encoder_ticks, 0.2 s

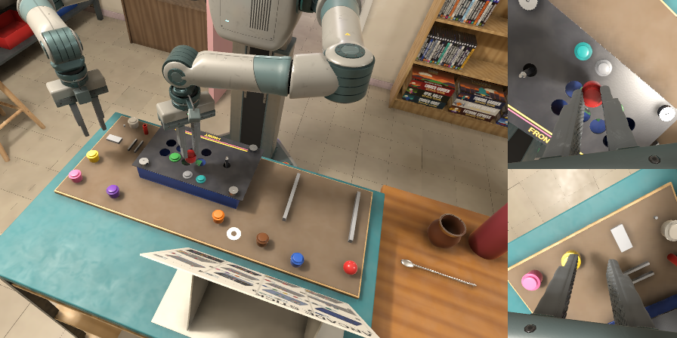R joints 79 50 -79 106 -96 94 1, 588 -292 111, 0 0 -100, -81 58 0, 38. L joints 94 17 -96 99 -88 84 -51, 581 8 137, 1 0 -100, 74 -67 1, 22. Torso joints 715. Base. Camera 1128 320 825, -62 -15 -77, -32 94 8
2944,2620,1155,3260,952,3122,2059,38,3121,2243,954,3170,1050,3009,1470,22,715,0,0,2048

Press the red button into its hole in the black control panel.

2951,2621,1147,3259,955,3119,2059,38,3120,2269,938,3231,1048,2996,1504,0,714,0,0,2048
